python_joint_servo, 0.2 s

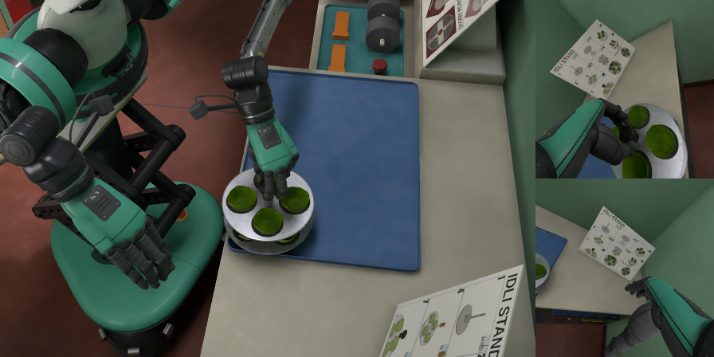R joints 30 98 16 113 93 -87 30, 447 -394 318, 0 0 -100, 99 -10 0, 96, tips 15 -12 123, 21 106 124, 4 106 125, -13 107 122, -28 104 102. L joints 111 21 -93 102 71 -64 52, 507 -91 140, -1 0 -100, -81 58 1, 25, tips 16 -26 124, 24 -66 125, 5 -67 125, -10 -43 56, -22 -42 51. Torso joints 182. Base. Camera 827 -714 1073, -28 54 -79, 90 44 -1
right.servo_j([0.526, 1.708, 0.288, 1.966, 1.624, -1.515, 0.518])
right.gripper.move(0.096)
right.move_thumb(0.015, -0.012, 0.123)
right.move_index(0.021, 0.106, 0.124)
right.move_middle(0.004, 0.106, 0.125)
right.move_ring(-0.013, 0.107, 0.122)
right.move_little(-0.028, 0.104, 0.102)
left.servo_j([1.941, 0.369, -1.619, 1.775, 1.239, -1.117, 0.900])
left.gripper.move(0.025)
left.move_thumb(0.016, -0.026, 0.124)
left.move_index(0.024, -0.066, 0.125)
left.move_middle(0.005, -0.067, 0.125)
left.move_ring(-0.010, -0.043, 0.056)
left.move_little(-0.022, -0.042, 0.051)
torso.move(0.182)
base.move(0.000, 0.000, 0.000)

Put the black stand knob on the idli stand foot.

right.servo_j([0.528, 1.706, 0.287, 1.965, 1.622, -1.517, 0.516])
left.servo_j([1.856, 0.414, -1.544, 1.694, 1.484, -0.993, 0.293])
left.gripper.move(0.010)
left.move_thumb(0.017, -0.042, 0.120)
left.move_index(0.023, -0.058, 0.123)
left.move_middle(0.005, -0.060, 0.122)
left.move_little(-0.021, -0.042, 0.051)
